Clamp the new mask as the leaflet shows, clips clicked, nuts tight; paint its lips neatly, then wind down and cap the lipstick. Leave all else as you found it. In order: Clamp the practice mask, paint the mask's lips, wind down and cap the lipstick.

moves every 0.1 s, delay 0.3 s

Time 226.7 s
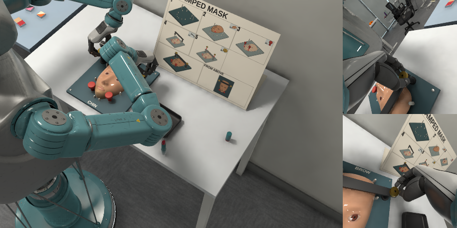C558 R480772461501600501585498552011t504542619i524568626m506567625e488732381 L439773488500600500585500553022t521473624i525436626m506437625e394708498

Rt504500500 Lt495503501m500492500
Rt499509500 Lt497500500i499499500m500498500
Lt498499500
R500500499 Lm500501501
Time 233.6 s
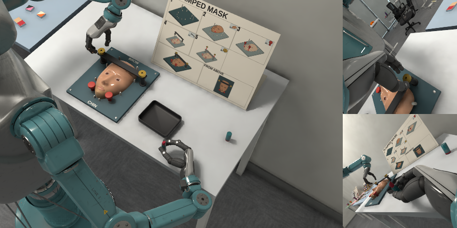C558 R498779388418508557557500582009t516534624i524558625m507559625e465749315 L438768488500600500585500553036t515478624i524428625m507428626e394705499

R498480502500499498500t501508498 L503494488499485502500
R491477511498495487500 L504490481499475503500i500501500
R483478520497491476500 L506486475499467504500
R478481525497489469500 L507484472498462505500e486497510
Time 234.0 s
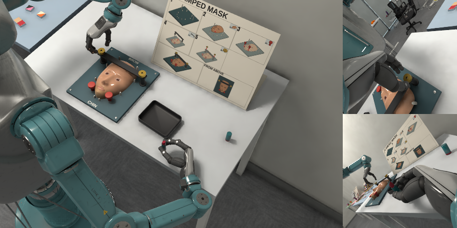C558 R498777388418508557557500582010t516533624i524558625m507559625e464749314 L439767487499600500582500557035t515478624i524428625m506429625e394705499

R475484526499488467500t501506499 L507483470498460505500
R474486526501488467500 L507483470498460505500
R475488526503487467500i499496499m500498499 L507483470498460505500
R475490526504487467500t501505499i499497499 L507483470498459505500e477495513
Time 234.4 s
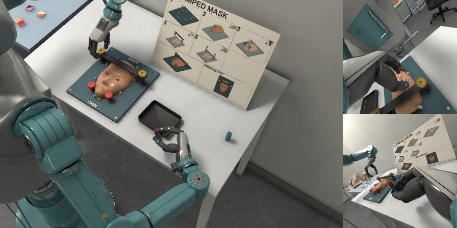C558 R492770395419535547546488588010t516533624i524558626m506559625e465744309 L441762477494600497550505587035t515478624i524429625m507429625e391705502

R475491525506486467500t500504499i499498499m500499500 L507483470497459505500e476490513
R475492523508486467500t500503499 L507483471497460504500
R476493523509487468500t500502499i500499499m500499500 L506484473498463504500
R476495522510487469500m500499499 L505487478498470503500
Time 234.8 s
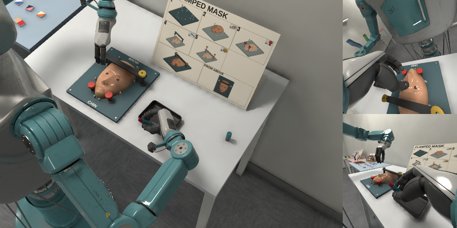C558 R481766407441573534513467594011t516533625i524558626m506559625e469742310 L444754462489599490485508599035t515478624i524429625m507429625e380702508

R476496522512487469500t501504499 L503491484498479502500
R475498521513487469500t501507498i499497499m500498499 L502496492499489501500
R475499521514487469500t501511497i499495498m500496498
R476500520515488469500t501512497i499494498m499495498 L500500500
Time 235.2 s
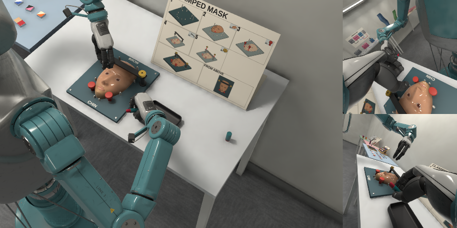C558 R472764417474590536476458587012t515532624i524558625m507559625e470745314 L447748452490598482440508580035t515478624i524429625m507429625e374697511

R477501520516489470500
R477503519517490470500
R477504519518491470500m500495498
R477506519519491471500t501509497m500496498
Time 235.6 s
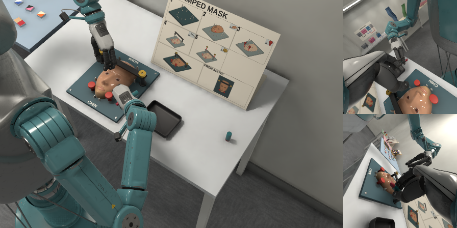C558 R464763425503586551445459573010t516534624i524558625m507559625e468748317 L447747450491598481435508576035t515478624i524429625m507429625e374696511

R477507519519492471500t501508498i499495499m500496499
R478509520520494471500t501507498
R479510519521496472500i499496499m500497499
R481510517520497475500t501506498m500498499
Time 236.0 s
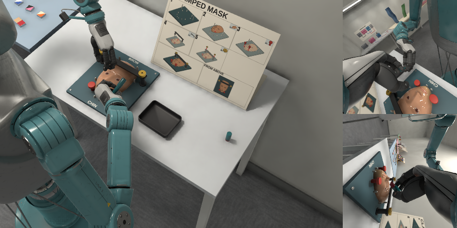C558 R454764436531558575419475552009t516534624i524558625m506559625e460754319 L447747450491598481436509576035t515478624i524429625m507429625e374696511

R485509515516497479500t501505499i499497499
R492506509509498488500t500504499m500499499
R497502503503499496500i499498499
hold
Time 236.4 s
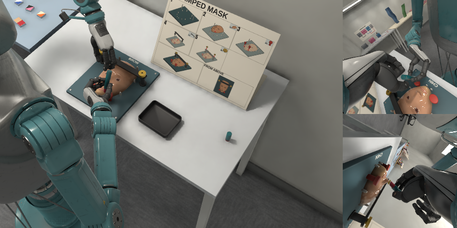C558 R446766444541524588410493544010t516533624i524558625m506559625e456757320 L447747450491598481436508576035t515478624i524429625m507429625e374696511

hold
Rt501507498i500496499m500497499 L500511499501500501500t500498500i500502500m500502500
L500522497501500503500i500500501m500500501e507505497
Rt501508498 L500525496t500493499i500502500m500502500
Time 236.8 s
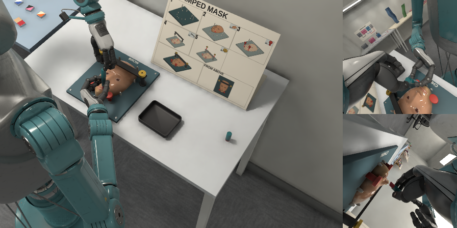C558 R444767446542512590409500542011t516533624i523558625m506560625e457757322 L447747450491598481436508576035t515478624i524429625m507429625e374696511

Ri499495499 L499520497t500501500i501500500m500499500
Rt501507498i499496499 L498512498t500495499i500504499m500503499
Lt500500501i500501500m500502500
Rt501505499 Lt500497500i499502500
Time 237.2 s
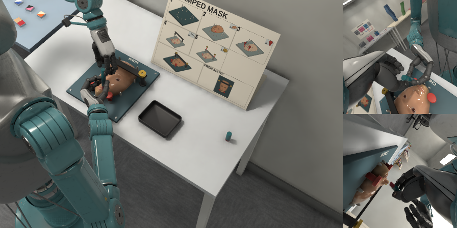C558 R444767446542512590409500542010t516533624i524558625m506559625e457757322 L447754450488598482435506576032t515476624i524430626m507429625e376698510

Rm500498500 Lt500501501
Rt501504499i499497499 Lt500496500i500504500m500504500
Li501504500
Rt500503499i500498499m500499500 Lt500495500i501504500m500504500
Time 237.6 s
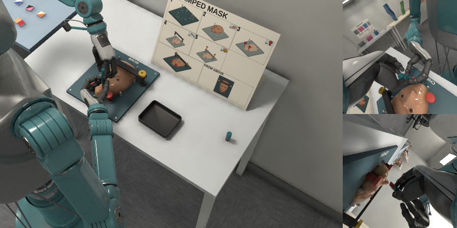C558 R444767446542512590409500542010t516533624i524558626m506559625e457757322 L446757449488598482435506576027t515474624i524432625m506432625e376700510

Lt500496500i500504500m500504500
Rt500502500i500499500 Li500505500m500504500
Lt500496500i500505500m500504500
Rt500504499i499498499 Lt500501500i500505500m500505500
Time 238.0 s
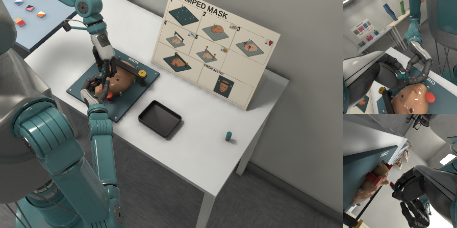C558 R444767446542512590409500542011t516532624i524558625m507559626e457757322 L446757449488598482435506576019t515470624i524436625m506436625e376700510

Rt500503499 Li500505500m500500501
Ri500498499m500500499 Li500505500m500499500
Ri500499500 Li500505500
Rt500504499i500498500 Lt500499500m500501500
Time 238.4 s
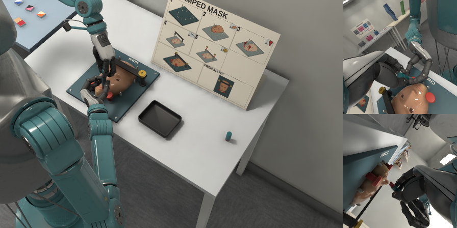C558 R444767446542512590409500542011t516532625i524558626m507559626e457757322 L446757449488598482435506576013t515468625i524441625m506439625e376700510

Rt500506498i499497499m500498499 Lt500493499i499502499m500504499
Rm500497499 Lt501491498m500505499
Ri499496499
Rt500507498m499497499 Lt501491497i499503498m500504498
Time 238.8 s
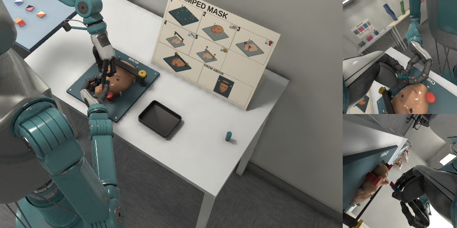C558 R444767446542512590409500542011t516533624i524558626m507560625e457757322 L446757449488598482435506576013t515470625i524446626m506439626e376700510

Rt501509498i499495499m499496499 Lt501491497i499505498m499505497
Ri499495498 Lt501490497m499506497
Rm500497499
Rt500506498i500496498m500498499 Lt500493498i499503499m500504499
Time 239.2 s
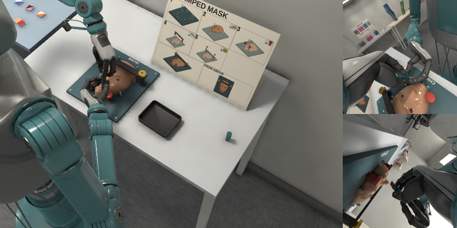C558 R444767446542512590409500542010t516533624i523558626m507559625e457757322 L446757449488598482435506576010t515467624i524445625m507440626e376700510

Rt500505499i500497499m500499500 Lt500498500i500501500m500501500
Rt500504499i500498499 Lt500501500i500499500m500499500
Lt500501500i500498500m500499500
Lt500502500i500497500m500498500
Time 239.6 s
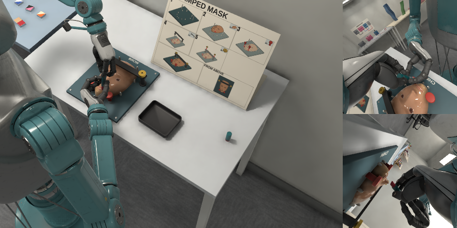C558 R444767446542512590409500542009t516534624i523557625m506559625e457757322 L446757449488598482435506576009t515467624i524446625m506441625e376700510

Rt500504499 Lt500502500i500497500m500497500
Lt500505500i500494500m500495500
Lt500504500i500492500
Li500493500
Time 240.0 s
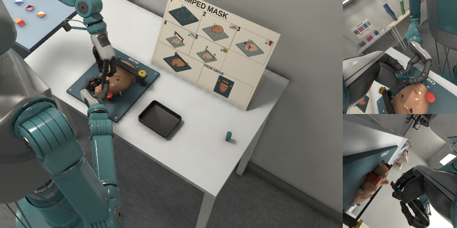C558 R444767446542512590409500542010t516533624i524558625m506559625e457757322 L446757449488598482435506576013t515469624i524444625m506439625e376700510

Lt500499500
hold
L501500500
L501501501t500496500i500502500m500503500
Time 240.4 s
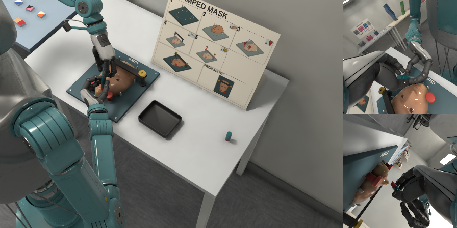C558 R444767446542512590409500542010t516533624i524558625m506559626e457757322 L446757449488598482435506576024t515474624i524436625m506434625e376700510

Lt500494500i500504500m500505500
Lm500505500
Lt500495500i500504500m500506500
Lt500501500i500504500m500506500
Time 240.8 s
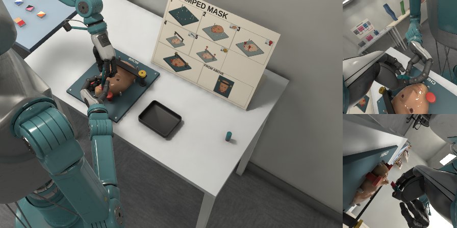C558 R444767446542512590409500542010t516533624i524558625m506559626e457757322 L447757449488598482435506576021t515471624i524436625m506435626e376700510

Li500504500m500501499
Li500505500
Li500505500
Li500505500
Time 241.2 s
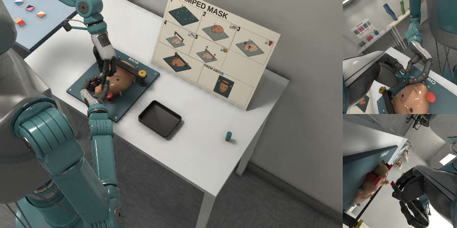C558 R444767446542512590409500542010t516533624i524558625m506559626e457757322 L447757449488598482435506576014t515469625i524441625m506441626e376700510

Li499505500
Lt500495499i499501500m500501500
Lt501490498i499502499m500503499
Lt501491498
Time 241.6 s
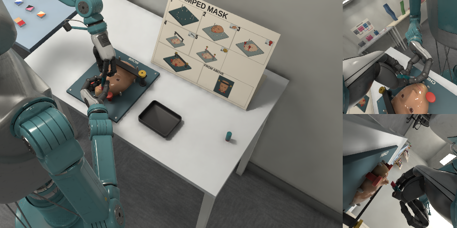C558 R444767446542512590409500542010t516533624i524558625m506559626e457757322 L446757449488598482435506576012t515470625i524446626m506440625e376700510

Lt501491497i499503498m500504498
Rt498504499i500498500 Lt501491497i499504498m500505498
Lt500491497
Lt500490497i499505498m500506498
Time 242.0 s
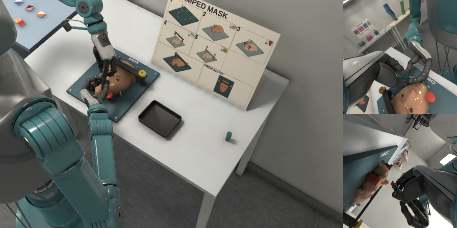C558 R444767446542512590409500542010t516533624i524558625m506559626e457757322 L446757449488598482435506576009t515467624i524446625m506440625e376700510

Rt499503499m500499499 Lt500493498i499503499m500504498
Rt499502499 Lt500498500i500501500m500502500
Ri499499500 Lt500501500i500499500m500499500
Lt500501500i500498500
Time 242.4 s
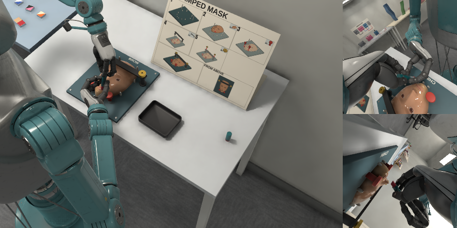C558 R444767446542512590409500542010t515533624i524558626m506559626e457757322 L446757449488598482435506576008t515467624i524447625m507440625e376700510

Rt500505499i499498499 Lt500502500i500497500m500498500
Rt500506499i500497499m500498500 Lt500502500i500497500m500497500
Rt500507499i500497499m500498499 Lt500505500i500493500m500495500
Rm500497499 Li500491500m500497500
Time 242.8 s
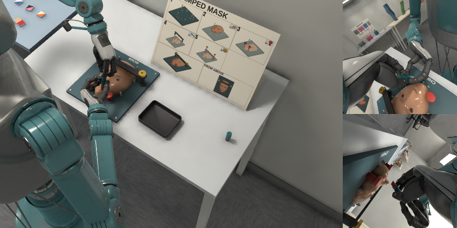C558 R444767446542512590409500542011t515533624i523558626m506559625e457757322 L446757449488598482435506576012t515469624i524445625m507439625e376700510

Rt500505499 Lm500498500
Rt500503499m500498499 Lt501500500
Rt500502499 Lt500499500i500498500
Ri500498499 L501500500
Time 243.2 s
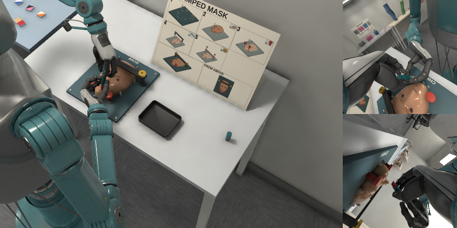C558 R444767446542512590409500542010t515534624i524557626m506559625e457757322 L446757449488598482435506576023t515473624i524437625m507435625e376700510

Rt500502500i500499500m500499500 L502500501t500497500i500501500m500503500
L502500501t500495500i500503500m500505500
Rt500504499 Lt500495500
Rt500503499 Lt500495500i500504500m500505500
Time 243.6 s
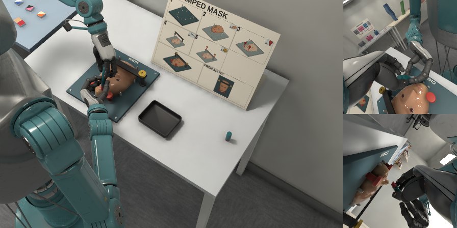C558 R444767446542512590409500542010t515533624i524557625m506559625e457757322 L447757449488598482435506576023t515472624i524435625m507435625e376700510

Lt500501500i500504500m500505500
Rt500502499 Lm500503500
Li500504501m500500499
Rt500501500 Li500504501
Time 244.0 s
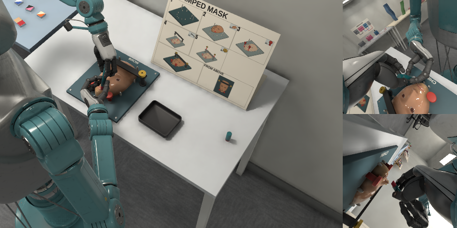C558 R444767446542512590409500542011t516533625i524558626m506559626e457757322 L447757450488598482435506576014t515469625i524439625m507440626e376700510

Li500505500
Li500507499
Lt500495499i500503499m500502500
Lt501489497i499504498m499504499
